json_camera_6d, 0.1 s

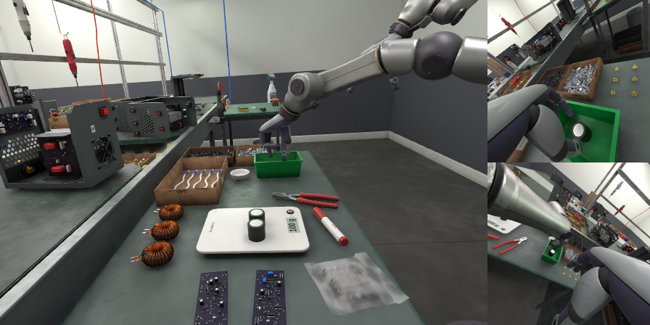R 394 -231 833, 6 94 32, -97 -2 26, 106, tips 16 -12 136, 28 115 137, 6 116 138, -18 116 134. L 107 -23 901, 6 95 31, 73 17 -66, 21, tips 17 -21 137, 25 -81 138, 6 -36 99, -11 -30 88. Camera 339, -6 -94 -32
{"right": {"position": [0.394, -0.231, 0.833], "rotation": [-0.250, 0.327, -0.911, -0.966, -0.022, 0.257], "gripper": 0.106, "thumb": [0.016, -0.012, 0.136], "index": [0.028, 0.115, 0.137], "middle": [0.006, 0.116, 0.138], "ring": [-0.018, 0.116, 0.134]}, "left": {"position": [0.107, -0.023, 0.901], "rotation": [0.680, -0.273, 0.681, 0.731, 0.170, -0.661], "gripper": 0.021, "thumb": [0.017, -0.021, 0.137], "index": [0.025, -0.081, 0.138], "middle": [0.006, -0.036, 0.099], "ring": [-0.011, -0.030, 0.088]}}

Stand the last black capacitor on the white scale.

{"right": {"position": [0.394, -0.231, 0.834], "rotation": [-0.250, 0.327, -0.911, -0.966, -0.021, 0.257], "gripper": 0.106, "thumb": [0.016, -0.012, 0.136], "index": [0.028, 0.115, 0.137], "middle": [0.006, 0.116, 0.138], "ring": [-0.018, 0.116, 0.134]}, "left": {"position": [0.108, -0.007, 0.906], "rotation": [0.680, -0.272, 0.681, 0.731, 0.171, -0.661], "gripper": 0.021, "thumb": [0.017, -0.021, 0.137], "index": [0.025, -0.081, 0.138], "middle": [0.005, -0.036, 0.098], "ring": [-0.011, -0.030, 0.087]}}
